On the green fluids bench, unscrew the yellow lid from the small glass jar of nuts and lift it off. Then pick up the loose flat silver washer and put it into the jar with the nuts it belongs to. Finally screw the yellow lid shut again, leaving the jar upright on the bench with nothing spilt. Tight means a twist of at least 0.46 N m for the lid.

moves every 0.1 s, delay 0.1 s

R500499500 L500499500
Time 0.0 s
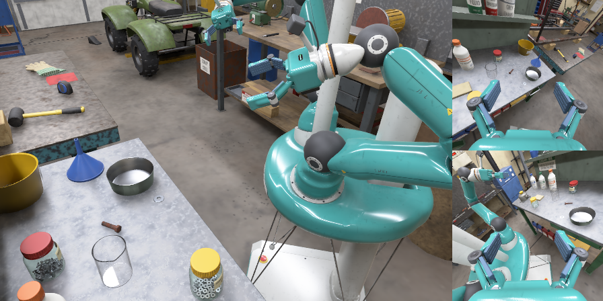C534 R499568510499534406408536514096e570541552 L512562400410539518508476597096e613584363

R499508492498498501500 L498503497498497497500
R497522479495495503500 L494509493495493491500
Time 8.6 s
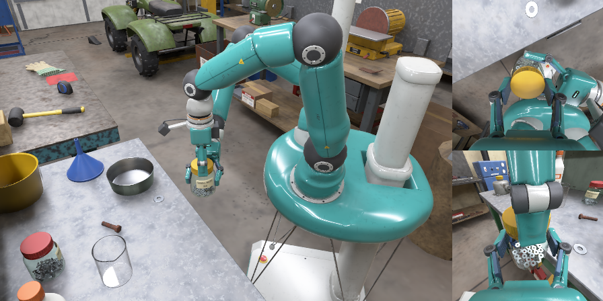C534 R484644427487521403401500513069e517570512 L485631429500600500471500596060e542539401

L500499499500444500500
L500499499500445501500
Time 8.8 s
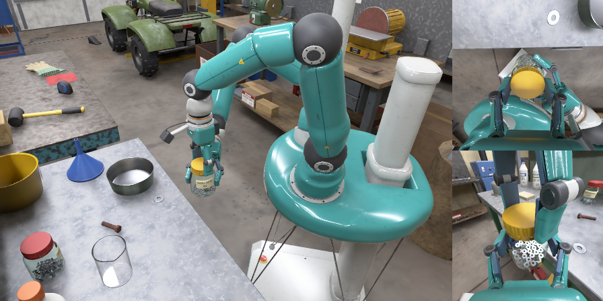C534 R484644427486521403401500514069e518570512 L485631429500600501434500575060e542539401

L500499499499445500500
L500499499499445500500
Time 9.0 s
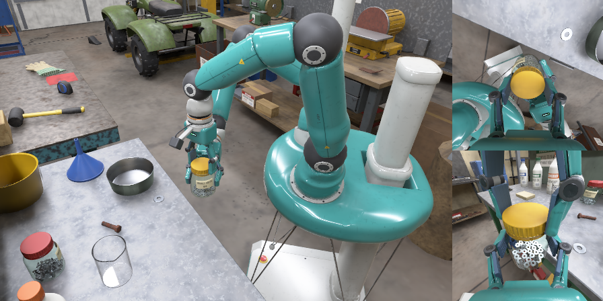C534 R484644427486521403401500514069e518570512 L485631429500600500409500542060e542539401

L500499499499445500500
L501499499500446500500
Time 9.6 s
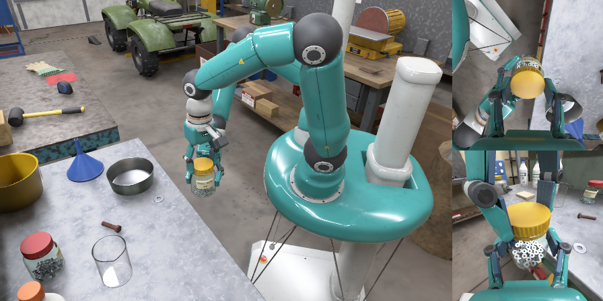C534 R484644427486521403401500514069e518570512 L484631429500600500431500427060e542539401

L502499499500446500500
L502499500500446500500
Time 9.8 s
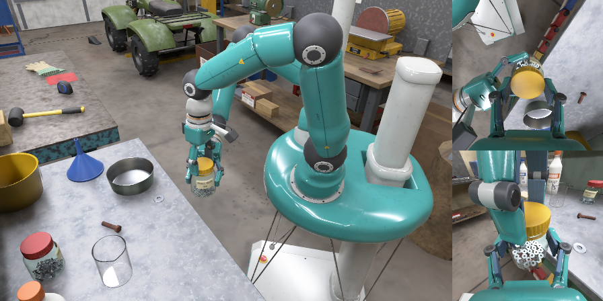C534 R485644427486521403401500514069e518570512 L484631429500600500466500406060e542539401

L502500500500446500500
L502500500500445499500
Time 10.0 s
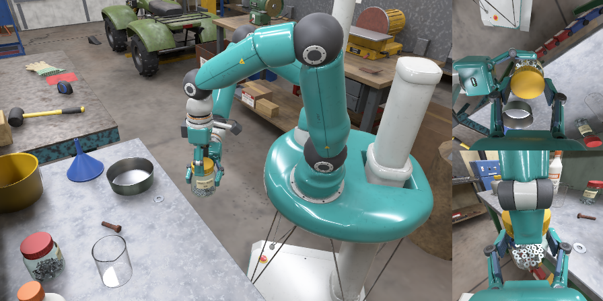C534 R485644427486521403401499514069e518570512 L484631429499600500507500400060e542539401

L502500500500445499500
L502500500500446500500
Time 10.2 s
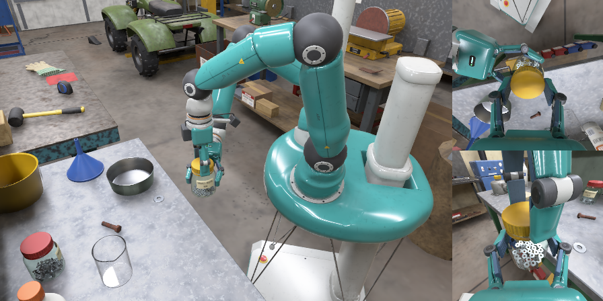C534 R485644427486521403401500514069e518570512 L484631428500600500547500412060e542539401

L502500500500446500500
L501500500500446500500
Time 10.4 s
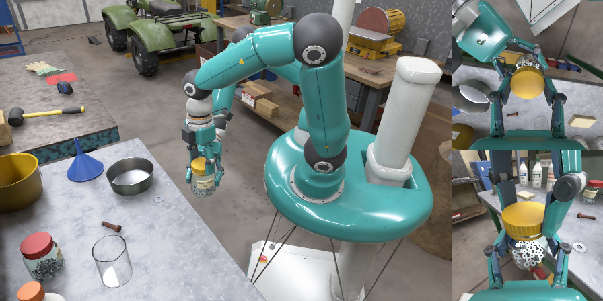C534 R485644427486521403401500514069e518570512 L484631428500600500572500430060e542539401

L501500501500447500500
L501500501500455500500
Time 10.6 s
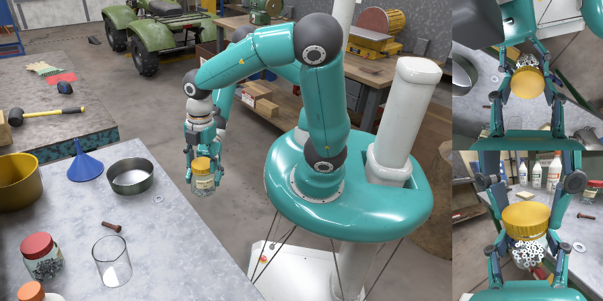C534 R484644427486521403401500515069e518570512 L484631428500600500597500474060e542539401

L501499501500466500500
L501497500500481500500
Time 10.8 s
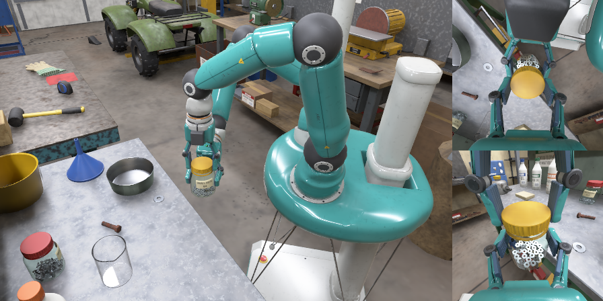C534 R484644427485521403401500515069e518570512 L484630428500600500600500501060e542539401

L501494500
L501489501
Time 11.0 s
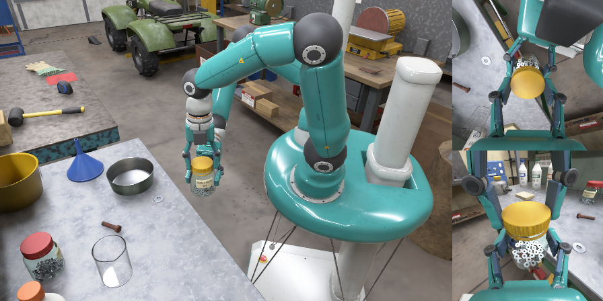C534 R484643427485521403401500515069e518570512 L484630428500600500600500507060e543539401

L501487501
L501492500
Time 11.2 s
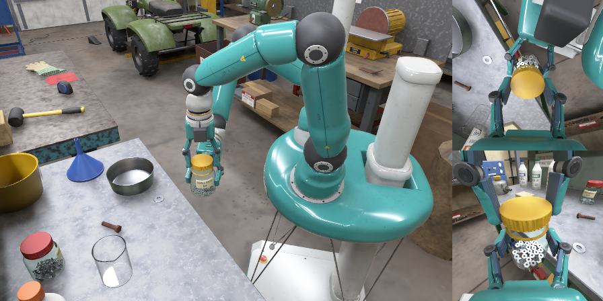C534 R484644427485521403401500515069e518570512 L485627429500600500600500506060e544539400

L501497500
hold
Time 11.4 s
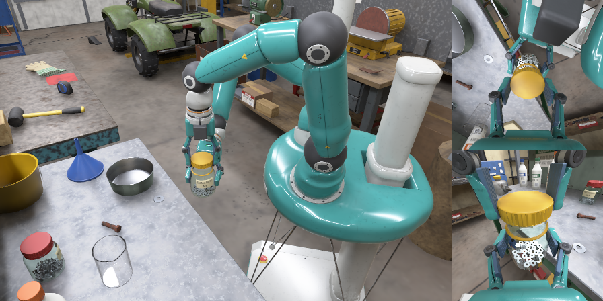C534 R484644427486521403401500515069e518570512 L485626429500600500600500506060e544539400

hold
L490493490500497500500
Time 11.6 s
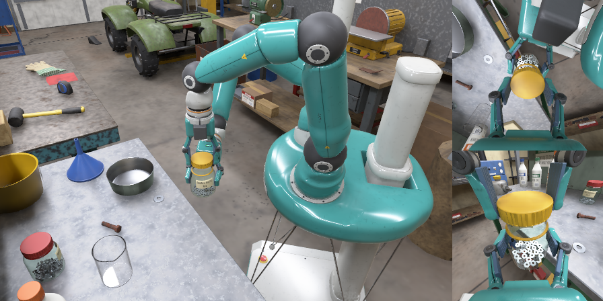C534 R484644427486521403401500515069e518570512 L485626429500600500600500506060e544539400

L479488480500493500500
L469491472500484500500
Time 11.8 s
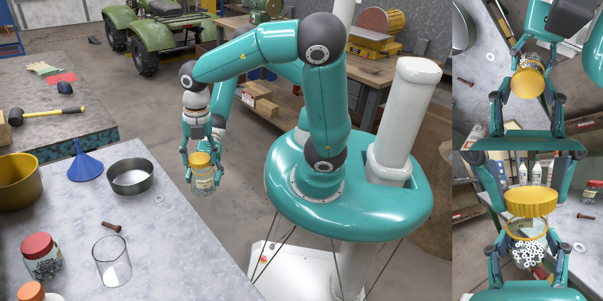C534 R484644427485521403401500515069e518570512 L480624424500600500599500511060e542539400

L463498467500475501500
L464510467500472501500
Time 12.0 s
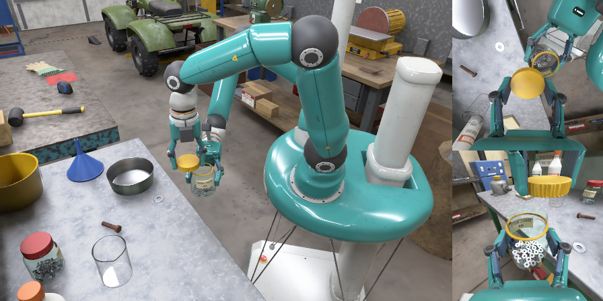C534 R484644427485521403401500515069e518570512 L472624417500600501596499530060e537541400

L468523470499471500500
L477537478499471500500
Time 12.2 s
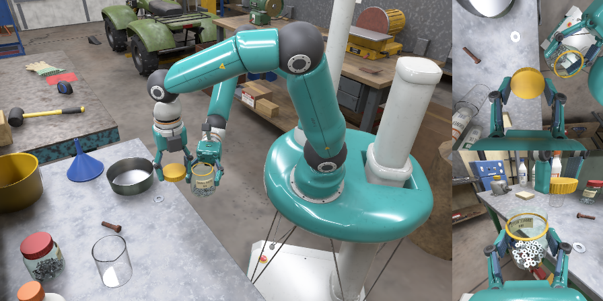C534 R484644427485521403401500515069e518570512 L464629411501600501587499550060e530544399

L486546487499472501500
L495548494499477501500
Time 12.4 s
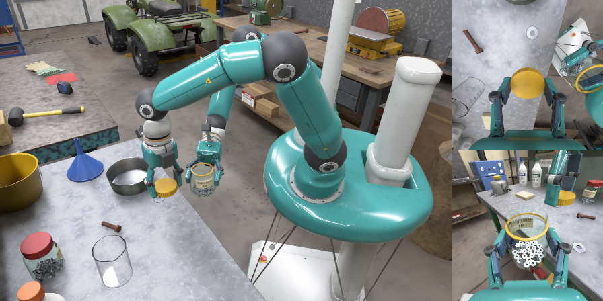C534 R484644427486521403401500515069e518570512 L461639407501600500574499567060e524548398

L500545499500484501500
L500538500500492501500
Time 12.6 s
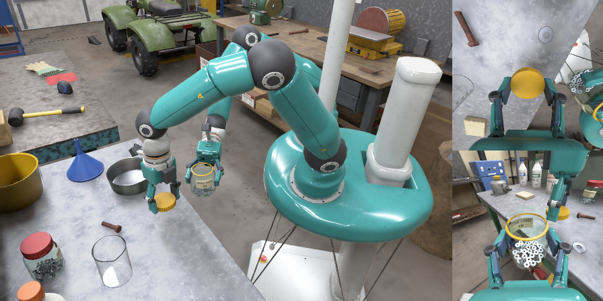C534 R484644427486521403401500515069e518570512 L461649407501600500565500576060e520551397

L500529500
L501517501
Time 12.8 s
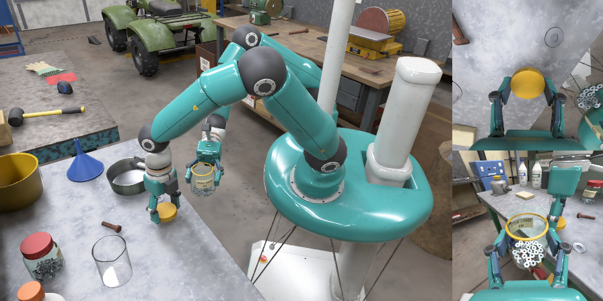C534 R484644427486521403401500515069e518570512 L460657407500600500563500578060e516554397

L502508501500500501517
hold
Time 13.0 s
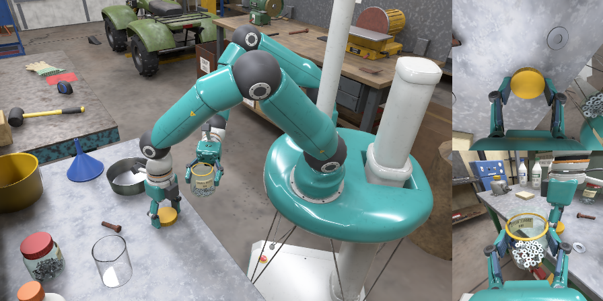C534 R484644427486521403401500515069e518570512 L460659407500600500563500578060e515555397

hold
hold
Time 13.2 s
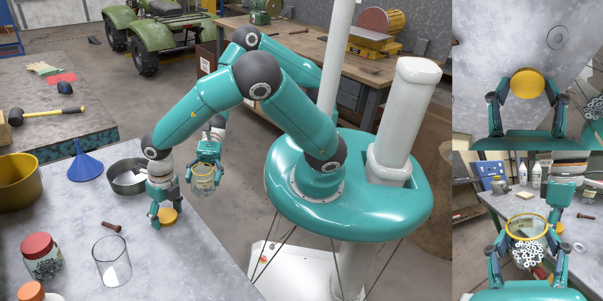C534 R484644427486521403401500515069e518570512 L461659407500600500563500578077e515555397

hold
hold
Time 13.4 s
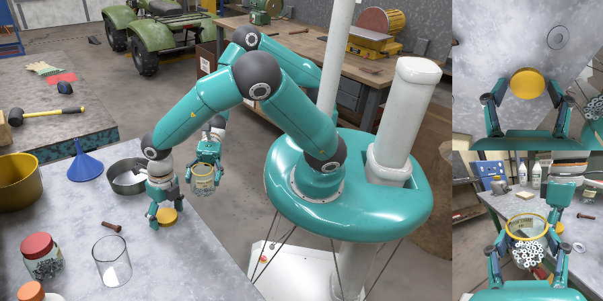C534 R484644427486521403401500515069e518570512 L461659407500600500563500578077e515555397

L499485502502501502500
L496472507505502505486
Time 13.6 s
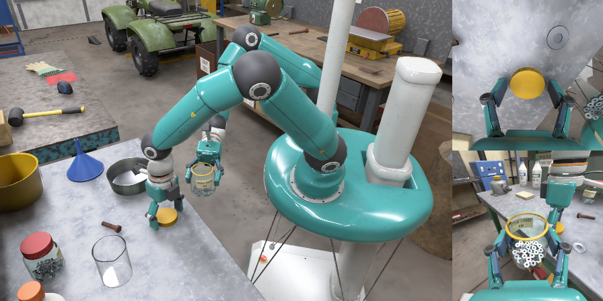C534 R484644427486521403401500515069e518570512 L460657407499600501564500577077e517553397

L493473517509504509500
L489482526513506513474
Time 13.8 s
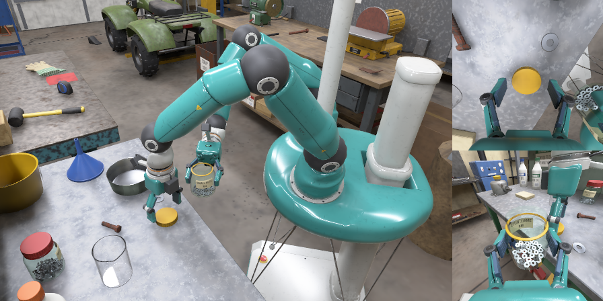C534 R484644427486521403401500515069e518570512 L459651411492599508566499575077e521551397

L486491529514506515500
L487496529513505514475
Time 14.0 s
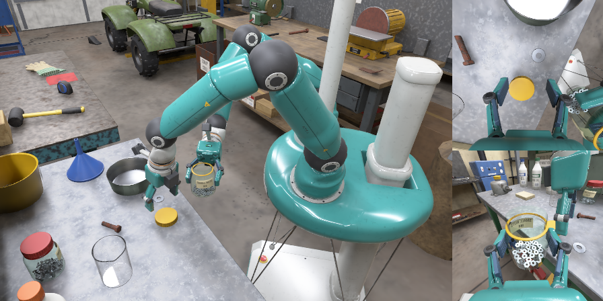C534 R484644427486521403401500515069e518570512 L456649418482596519569499572059e523549397

L489497525510504511500
L490498521507503508500
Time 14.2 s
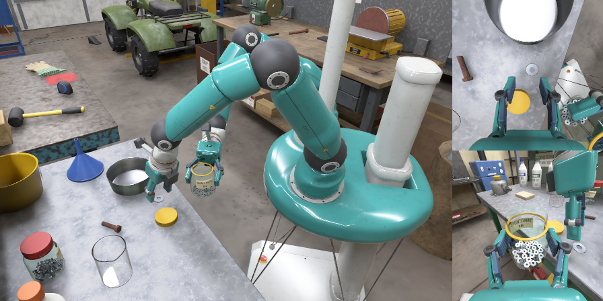C534 R484644427486521403401500515069e518570512 L453648423474593527572500570046e523549397

L495499513504501505500
hold
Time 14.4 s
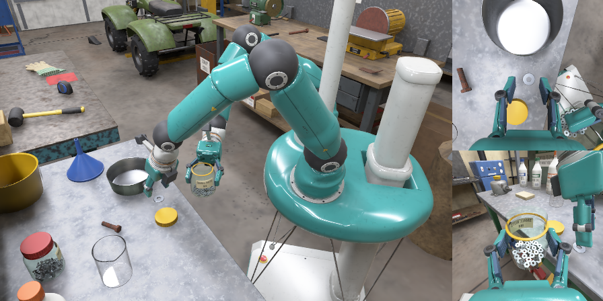C534 R484644427486521403401500515069e518570512 L452648426472591530572500569046e523549397

hold
hold
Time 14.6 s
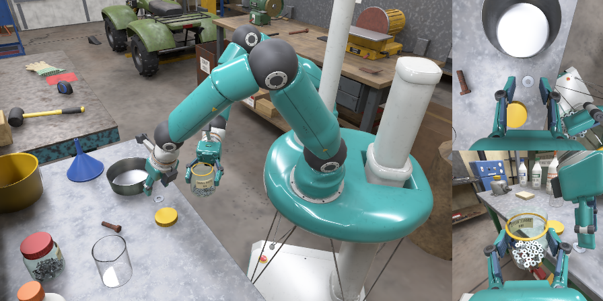C534 R484644427486521403401500515069e518570512 L452648427471591530572500569046e523549397

L500499500
hold
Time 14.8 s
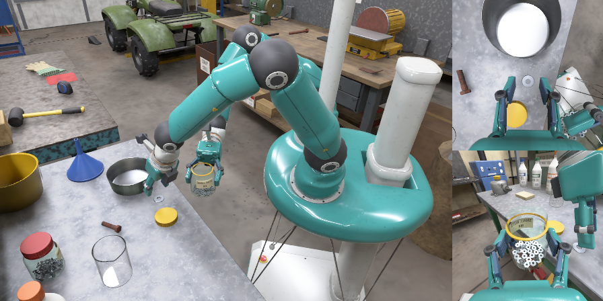C534 R484644427486521403401500515069e518570512 L451648427471591530572500569046e523549397

L500503501
L499511503
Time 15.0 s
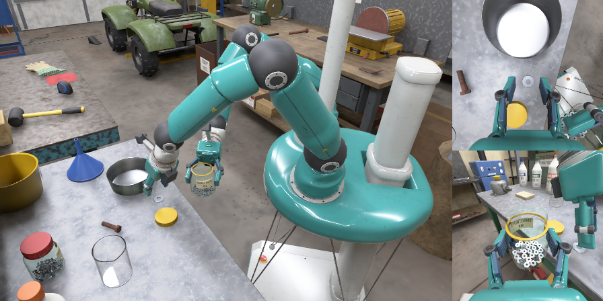C534 R484644427486521403401500515069e518570512 L451649427471591530572500569046e523549397

L498516504500500500497
L498516504
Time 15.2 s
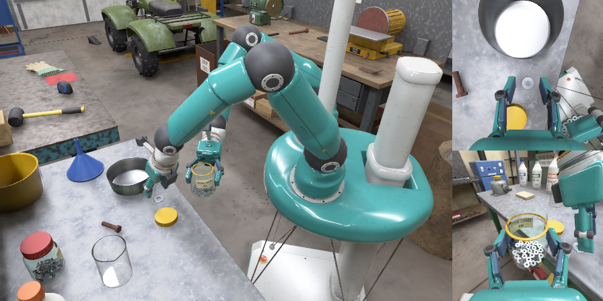C534 R484644427486521403401500515069e518570512 L451653428471591530572500569046e520551397

L499512502
L500507500
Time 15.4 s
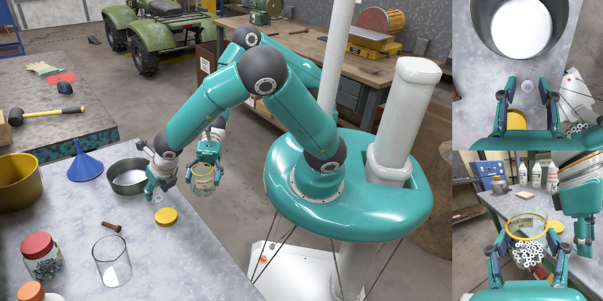C534 R484644427486521403401500515069e518570512 L450656428471591530572500569043e517553397

L501503500
L501501500
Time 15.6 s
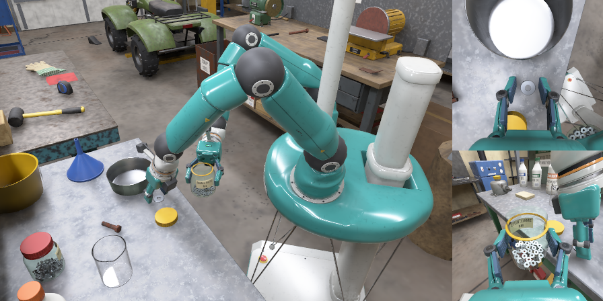C534 R484644427486521403401500515069e518570512 L450657428471591530572500569043e517553397

hold
hold
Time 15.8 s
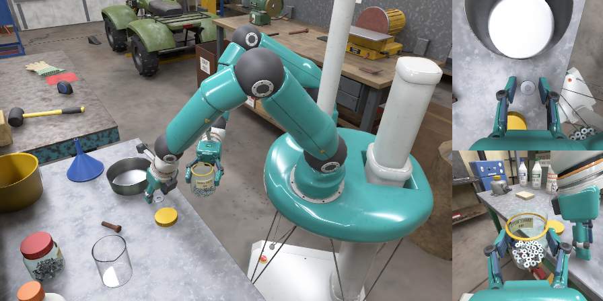C534 R484644427486521403401500515069e518570512 L450657428471591530572500569043e517553397

L500500500500500500485
hold
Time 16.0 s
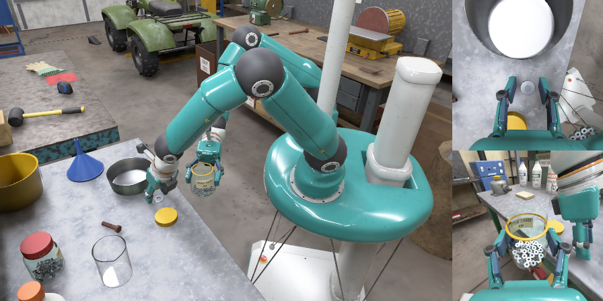C534 R484644427486521403401500515069e518570512 L450657428471591531572500569043e517553397

hold
hold
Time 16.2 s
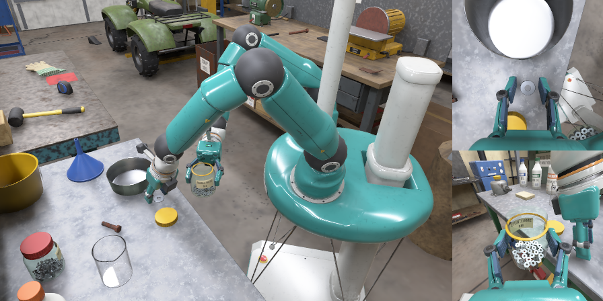C534 R484644427486521403401500515069e518570512 L450657428471591531572500569034e517553397

L500501500
hold
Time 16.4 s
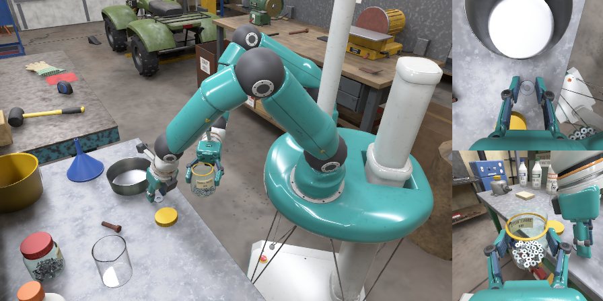C534 R484644427486521403401500515069e518570512 L450657428471591531572500569030e517553397

hold
L500501500500500500497
hold
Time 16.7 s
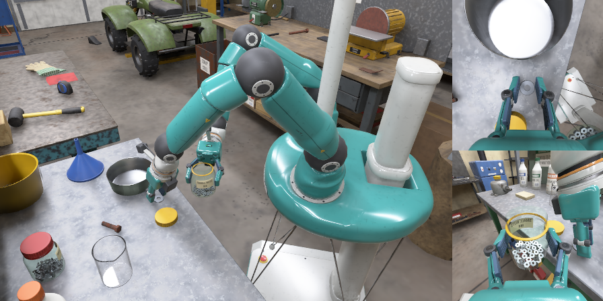C534 R484644427486521403401500515069e518570512 L450657428471591531572500569030e517553397

hold
hold
hold
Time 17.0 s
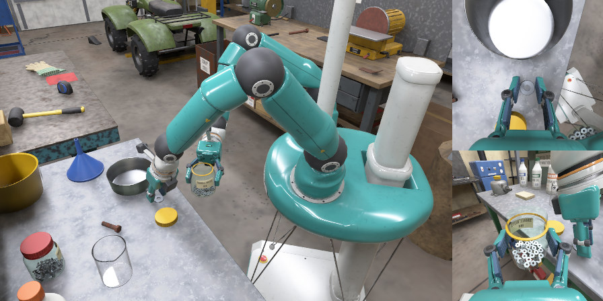C534 R484644427486521403401500515069e518570512 L450657428471591531572500569030e517553397

R495493499496501494500 L500481500
R489487499491502487500 L500460500500499501500
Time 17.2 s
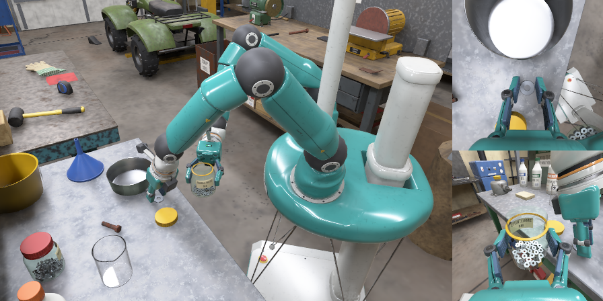C534 R483643427486519403401504515069e518570512 L450654428471591531572500569030e518552397

R488484500486503481500 L500444500502495503500
R489484500483503477500 L501438500503491504500
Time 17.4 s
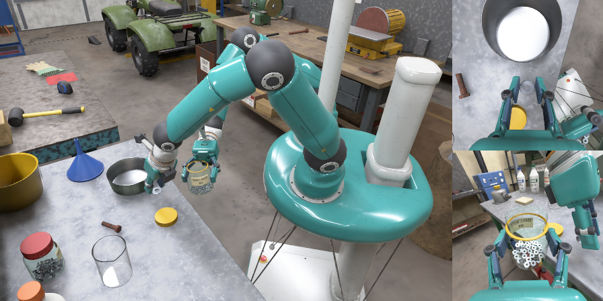C534 R480640427486511402403520516070e516572513 L450642428468590531570501572030e526547398

R489485499482502475500 L501437502504490504500
R489486499482501475500 L503441505504491504500
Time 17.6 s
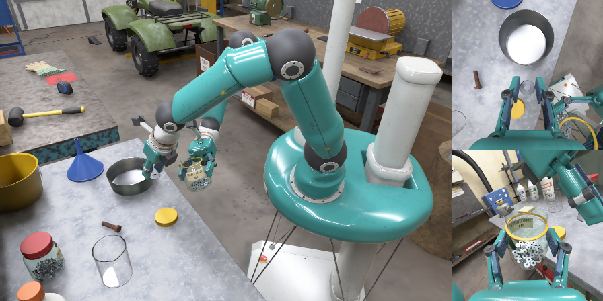C534 R478636427485500401409540513070e514576512 L450629428462588530564501577030e534543398

R489487500482499476500 L512456516503492504500
R490487500484498478500 L522474524503494503500
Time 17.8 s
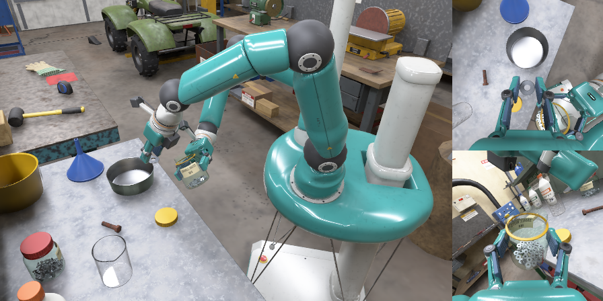C534 R475634427485489402419558506070e512580512 L452618431458586530559501581030e542540398

R491488500487497482500 L527492515502497501500
R492489499490498487500 L525503501
